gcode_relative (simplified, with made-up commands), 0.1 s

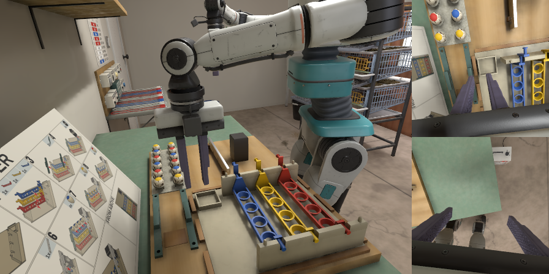R 430 -95 247, 0 0 -100, 0 -100 0, 128. L 425 546 104, -1 -1 -100, -94 -34 1, 28. Base. Camera 323 987 396, 15 -91 -39, -99 -13 -7

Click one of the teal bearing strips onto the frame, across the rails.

T2 G91 G1 X5.7 Y5.0 Z-6.5 A0.2 B-0.1 C-0.2 S27.7
